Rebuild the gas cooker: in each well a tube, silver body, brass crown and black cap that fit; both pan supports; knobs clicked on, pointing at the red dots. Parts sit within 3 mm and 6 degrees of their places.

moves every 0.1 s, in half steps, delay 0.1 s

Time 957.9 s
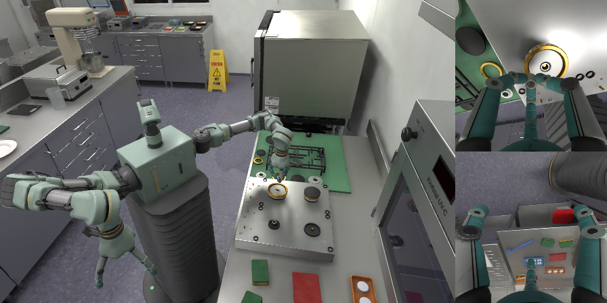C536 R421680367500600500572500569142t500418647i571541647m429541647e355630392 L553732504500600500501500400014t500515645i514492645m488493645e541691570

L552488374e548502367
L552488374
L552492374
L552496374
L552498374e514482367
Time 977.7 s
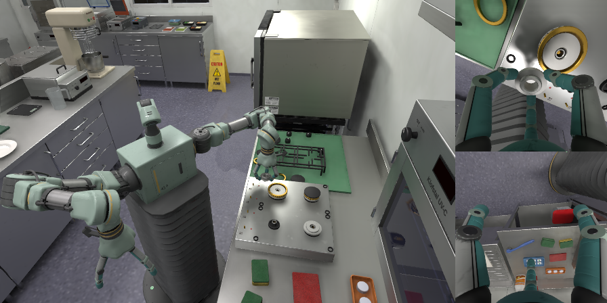C536 R421680367500600500572500569142t500418647i571541647m429541647e355629392 L536732507499600500574501433047t500531645i528484645m472484645e540689572

L504492362
L504496362i467517482m534517481
L504498362
L505502366
L505506370
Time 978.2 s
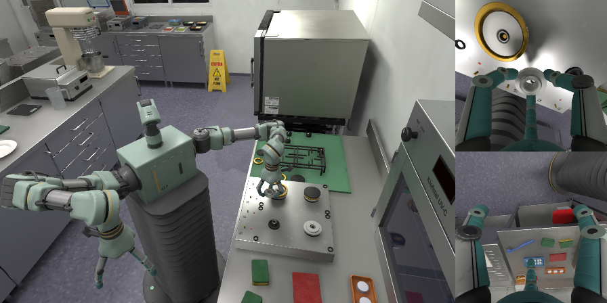C536 R421680367500600500572500569142t500418647i571541647m429541647e355629392 L537731478499600501574501433047t500531645i528484645m472484645e549691541

L504510383
L502514401498500501500
L501516426
L502520453
L501518477i467516482
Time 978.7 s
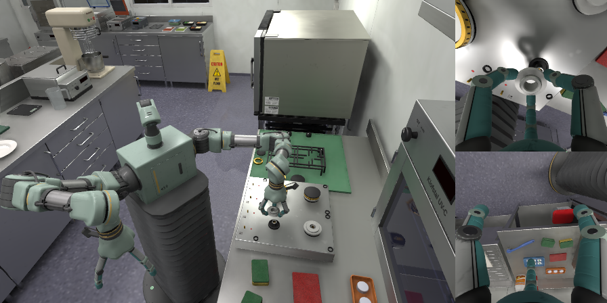C536 R421680366500600500572500569142t500418647i571541647m429541647e355629392 L538735455499600500574501433047t500531645i528484645m472484645e549692523

hold
hold
L498498501
hold
hold
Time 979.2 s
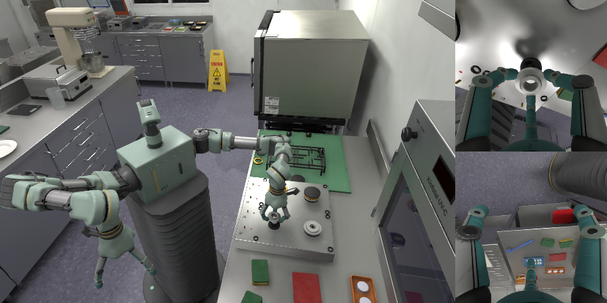C536 R421680367500600500572500569142t500418647i571541647m429541647e355629392 L538736453499600500574501433047t500531645i528484645m472484645e549693521

L501508502502500499500
L503522501504500499500
L503534501
L501538502
L499536503i466515482m535517480
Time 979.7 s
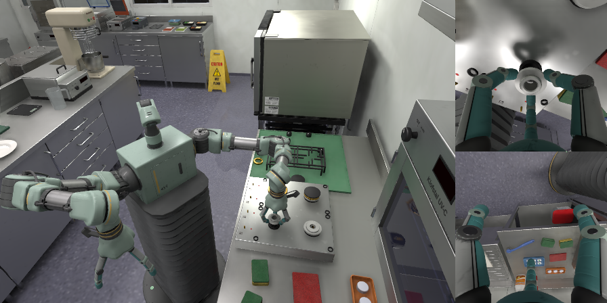C536 R421680366500600500572500569142t500418647i571541647m429541647e355629392 L539742453499600502574502433047t500531645i528484645m472484645e549695521

L499532503
L499524503
L499516503m534516481
L499508503
hold
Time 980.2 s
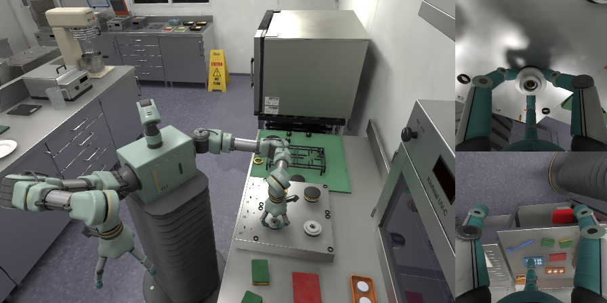C536 R421680367500600500572500569142t500418647i571541647m429541647e355629392 L539746453499600502574502433047t500531645i527483645m472484645e548699521

hold
Lt500483493i474512488m527513487
L499498503t500494498i490504497m510505497
L499496503t500501500i501500500m499500500
L499490503t500502500i501499500m499499500
L499474504t500503500i502499500m498499500
L499458509t500504500i503498500m497498500
L498444532t500509501i508496501m493496501
L494442561500502500500
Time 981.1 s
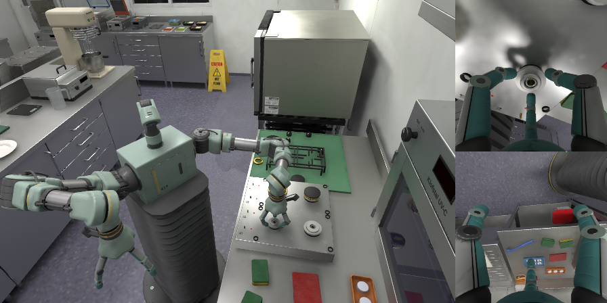C536 R421680366500600500572500569142t500418647i571541647m429541647e355629392 L539742454499600502574502433056t500536645i531481646m469482646e549695522

L495448596500506500500
L493460622500510500500
L492472637500514500500
L491482643500516500500t500501501
L491488643500518500500
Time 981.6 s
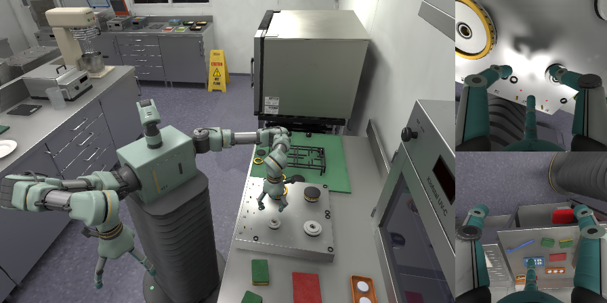C536 R421680367500600500572500569142t500418647i571541647m429541647e355629392 L537734478500600501570501428070t500543646i538478647m463479647e549690545

L491492643500518500500t500501500
L491494643500518500500
L492496645500518500500
L490498646501516502500
L490500644501516502500
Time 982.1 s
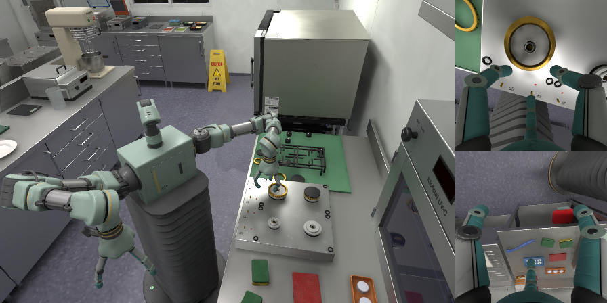C536 R421680367500600500572500569142t500418647i571541647m429541647e355629392 L536733504500600501561500421070t500544646i538478647m463479647e538688576

L490502644500516500500
L490504644500518500500
L490506644500518500500e379488621
L491508643500518500500e370488611
L491510642500518500500e365488598
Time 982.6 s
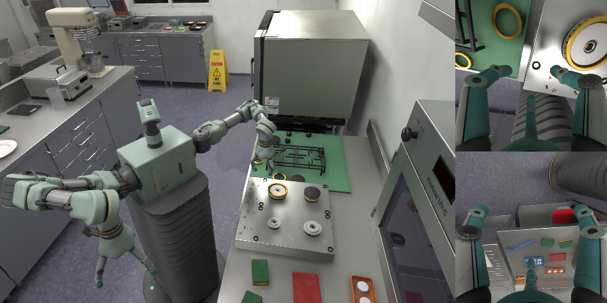C536 R421680367500600500572500569142t500418647i571541647m429541647e355630392 L535734534500600500551500414070t500544646i538478647m463479647e514685604

L491512642500516500500e363482584
L491516642502516499500e365484571
L491520642502516499500
L491530635499516498500
L490538625500514500500
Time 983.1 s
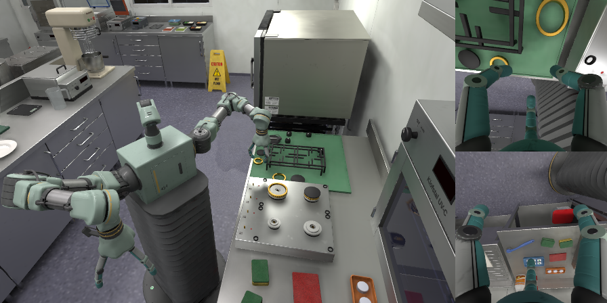C536 R421680367500600500572500569142t500418647i571541647m429541647e355630392 L533738566500600500539500408070t500544646i538478647m463479647e486682618

L493548601500510500500
L493552576e451510511
L496548545e475518506
L497540524501502497500e485524505
L499524509e498516501
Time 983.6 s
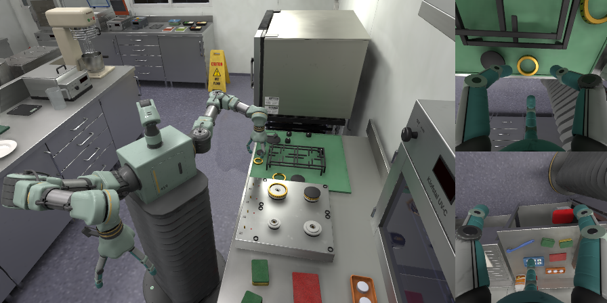C536 R421680367500600500572500569142t500418647i571541647m429541647e356630392 L532748581500600500535500406071t500544646i538478647m463479647e475684621

Le502508499
L498502501500500500500
hold
hold
hold
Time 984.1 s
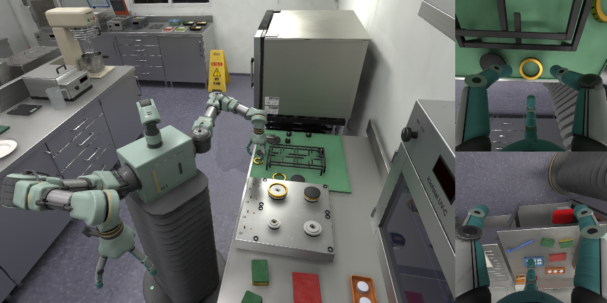C536 R421680367500600500572500569142t500418647i571541647m429541647e355630391 L532750582500600500535500406071t500544646i538478647m463479647e474685622

L496508501
L496518501
L496530501
L498536501
L498538501
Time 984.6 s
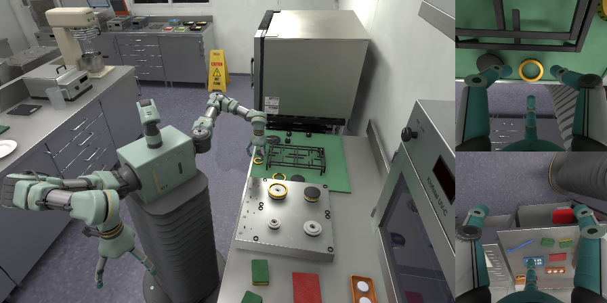C536 R421680367500600500572500569142t500418647i571541647m429541647e355630391 L532755582500600500535500406071t500544646i538478647m463479647e475686622

L498538501
L498532501
L498528501
L498520501
L498516501
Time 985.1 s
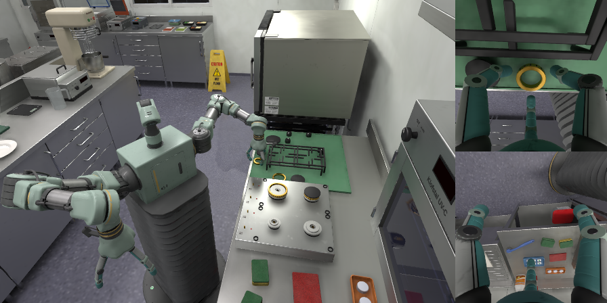C536 R421680367500600500572500569142t500418647i571541647m429541647e355630391 L532762582500600500535500406071t500544646i538478647m463479647e476689621

hold
hold
hold
Lt500496500i497503500m504502500
Lt500488500i490506500m510506500
hold
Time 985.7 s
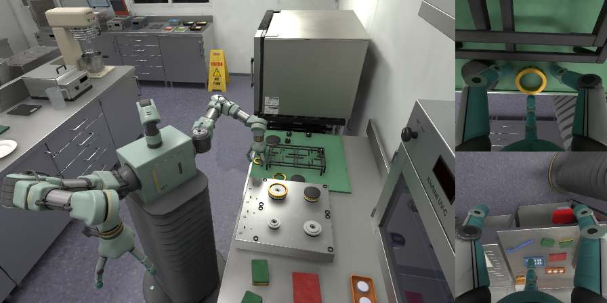C536 R421680367500600500572500569142t500418647i571541647m429541647e355630391 L532763582500600500535500406060t500537646i534480647m468481647e476689621

Lt500491498i487508497m512507497
Lm509505497
Lt500499499i497502499m506504498
L498496501t500494499i494503499m508505498e500504500
L498480501t500493499i493503499m507505499e497502503
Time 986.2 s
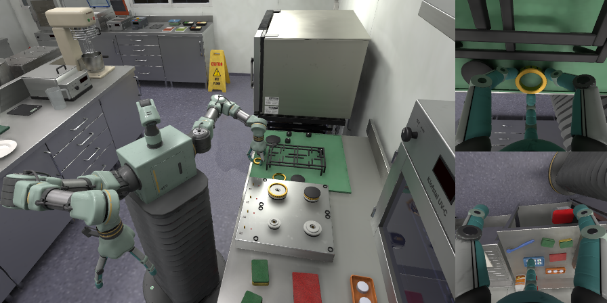C536 R421680367500600500572500569142t500418647i571541647m429541647e355630391 L532763582500600500535500406051t500534646i530483646m472484646e476689621

L499458498t500492498i491505497m508506498
L500430487t500492498i490506497m510507497
L499414471t500491497i489507496m511508496
L499408439t500490497i488507496m512508495e539470490
L500412410t500489497i487508496m513509495e564484484
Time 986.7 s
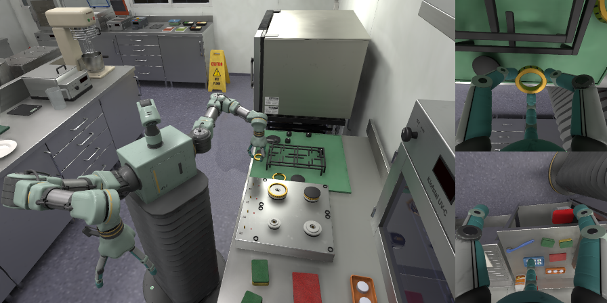C536 R421680367500600500572500569142t500418647i571541647m429541647e355630392 L532748576500600500535500406049t500533646i529483646m472484646e477685621

L503426384i486508495m514509495
L505442370t500487496i485509494m515510494
L505456364i484509494m516510494
L503466360t500486495i483510493m517511493
L503472358t500485495i482511493m518511493
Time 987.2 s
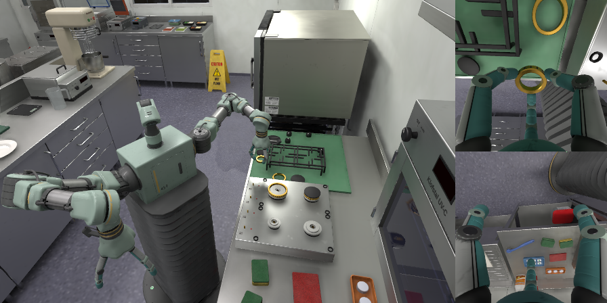C536 R421680367500600500572500569142t500418647i571541647m429541647e355630391 L534738549500600500535500406049t500533646i528484646m472485646e499684613

L504476356t500484495i481511493m519512492
L504478356t500483494i480512492m520513491
L504482356t500482494m521513491
L504484356t500481493i479513491m522514490
L502486356i478514490m523514489
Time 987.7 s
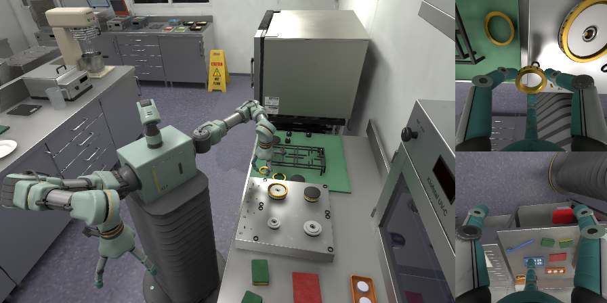C536 R421680367500600500572500569142t500418647i571541647m429541647e355630392 L535735522500600500535500406048t500532646i528484646m472485646e528687591

Re504502499 L502486356t500480492i477515489m524515488e597510351
L502488356t500479492i476515489m525515488
L504488356i475515488
L504490356
L504492356
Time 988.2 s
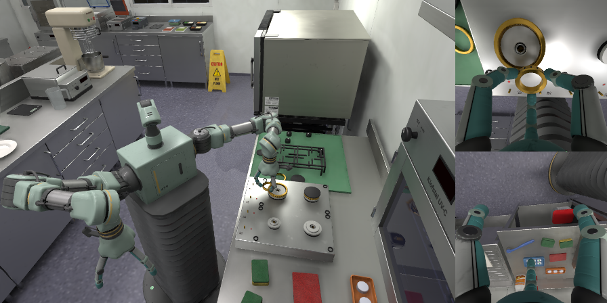C536 R421680367500600500572500569142t500418647i571541647m429541647e355630392 L537733492500600500535500406048t500532646i528484646m472485646e545689560

L505496358
L503498360
L503502367
L503506384i476515489m524515489
L503510405
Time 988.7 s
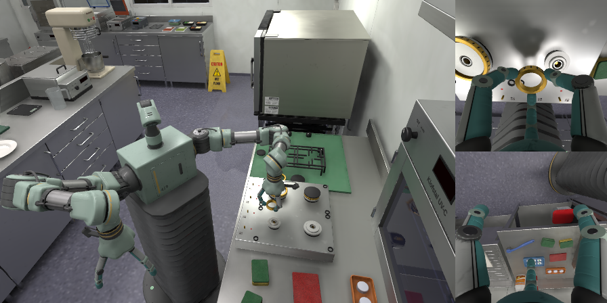C536 R421680366500600500572500569142t500418647i571541647m429541647e355630392 L538734461500600501535501406048t500532646i529485646m472485646e550689531

L502514434
L502516460
L500512481
hold
hold
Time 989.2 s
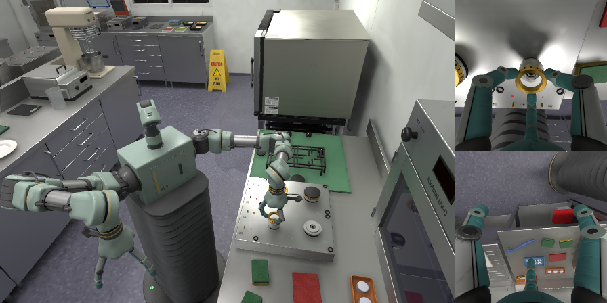C536 R421680367500600500572500569142t500418647i571541647m429541647e355630392 L538736454500600500535500406048t500532646i529485646m472485646e549690522

hold
hold
L498510501499500504500
L498522501500500506500
L501530502501500508500
L501528502t500480492m523515489
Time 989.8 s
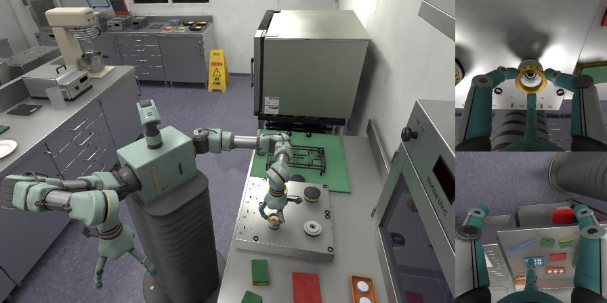C536 R421680366500600500572500569142t500418647i571541647m429541647e355630392 L538739453497600500534501406048t500532646i529485646m472485646e549692522

L501522502
L499516503
L499510503
Lt500479492m524516489
hold
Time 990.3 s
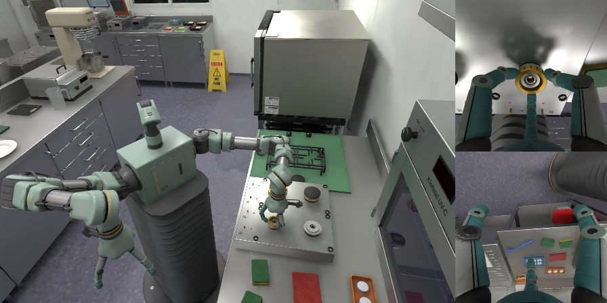C536 R421680367500600500572500569142t500418647i571541647m429541647e355630392 L538743453496600500534501406048t500532646i529485646m472485646e549694523

hold
hold
L499498503
hold
hold
hold
L499498503
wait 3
Lt500485495i482511493m517512493
Lt500495499i495503499m505504499
L499500503t500501500i501500500m499500500
Lt500502500i502499500m498499500
Lt500503500i503499500m497498500
Lt500504500i503498500m496497500
